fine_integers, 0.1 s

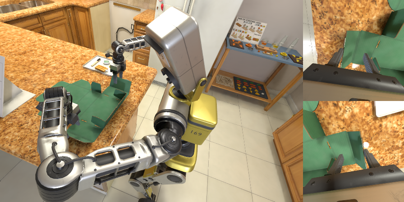R 432 -225 79, 0 4 -100, -5 -100 -4, 62. L 454 201 79, 0 -4 -100, -5 -100 4, 62. Base. Camera 77 496 677, 11 -71 -69, -95 -28 13
43193,-22539,7862,-31000,850,-60,6235,45368,20110,7854,31042,-788,90,6157,0,0,0

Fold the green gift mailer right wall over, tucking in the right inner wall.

43176,-22155,7460,-30674,790,-13,6037,45402,19584,7452,30722,-880,3,5965,2,5,1
